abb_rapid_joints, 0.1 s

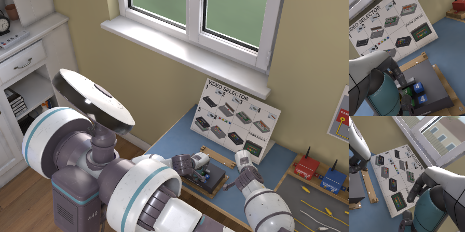R joints 42 72 -54 127 17 -32 33, 598 -249 195, 47 -2 -88, 67 65 35, 10, tips 24 37 133, 26 80 136, 9 54 93. L joints 28 14 -52 117 -18 -90 57, 535 -61 68, 12 1 -99, -99 -10 -12, 11, tips 24 -36 133, 26 -80 135, 9 -55 86. Torso joints 534. Base. Camera -398 -633 1549, 56 43 -71, 60 -80 -1
T_ROB_R: MoveAbsJ [42.3,71.9,-53.6,127.3,16.8,-31.9,32.7], vmax, fine, tool0;
T_ROB_R: g_MoveTo 9.7;
T_ROB_R: Set_thumb [24.3,37.0,133.1];
T_ROB_R: Set_index [26.1,79.8,135.5];
T_ROB_R: Set_middle [8.8,54.5,92.6];
T_ROB_L: MoveAbsJ [28.3,14.2,-52.1,116.6,-17.8,-90.3,57.1], vmax, fine, tool0;
T_ROB_L: g_MoveTo 11.5;
T_ROB_L: Set_thumb [24.0,-35.9,133.0];
T_ROB_L: Set_index [26.0,-80.2,134.8];
T_ROB_L: Set_middle [8.8,-55.3,85.8];
Set_torso [534.1];
Set_base [0.0,0.0,0.0];

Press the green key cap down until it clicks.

T_ROB_R: g_MoveTo 10.1;
T_ROB_R: Set_thumb [24.2,37.0,133.0];
T_ROB_R: Set_middle [8.8,54.5,92.7];
T_ROB_L: g_MoveTo 10.6;
T_ROB_L: Set_thumb [23.8,-36.2,132.9];
T_ROB_L: Set_index [26.5,-80.7,134.7];
T_ROB_L: Set_middle [8.8,-54.7,92.5];
Set_base [0.1,0.0,0.0];
